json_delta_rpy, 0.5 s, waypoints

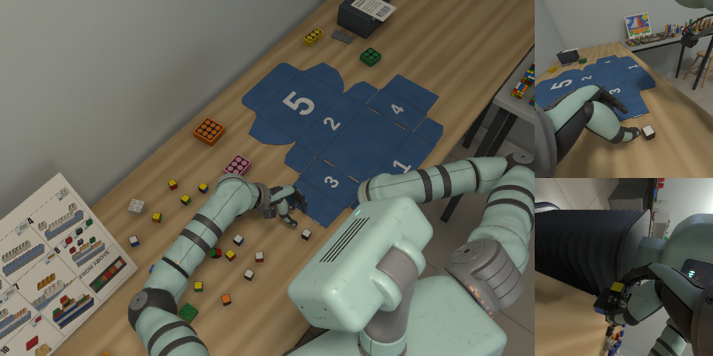R 261 -99 89, 10 70 -71, -99 14 0, 49, tips 11 8 104, 21 70 105, 8 70 105. L 457 -111 55, -50 -28 -82, -48 88 0, 19, tips 12 -18 104, 13 -61 106, 5 -37 62. Base. Camera -49 247 1185, 47 -26 -84, -49 -87 -1

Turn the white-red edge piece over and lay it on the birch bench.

{"right": {"position": {"x": 0.1, "y": 0.1, "z": 0.0}, "grip": 0.43, "thumb": {"thumb_x": 5.1, "thumb_y": 31.7, "thumb_z": -6.9}, "index": {"index_x": -2.4, "index_y": -13.8, "index_z": -1.1}, "middle": {"middle_x": -2.3, "middle_y": -17.0, "middle_z": -3.9}}, "left": {"position": {"x": -8.9, "y": -0.7, "z": -6.3}, "thumb": {"thumb_x": 0.2, "thumb_y": 0.5, "thumb_z": 0.0}, "index": {"index_x": -0.1, "index_y": 0.2, "index_z": 0.0}, "middle": {"middle_x": -0.2, "middle_y": -0.1, "middle_z": -0.3}}, "base": {"forward": 0.0, "left": -0.1, "turn_left": 0.0}}
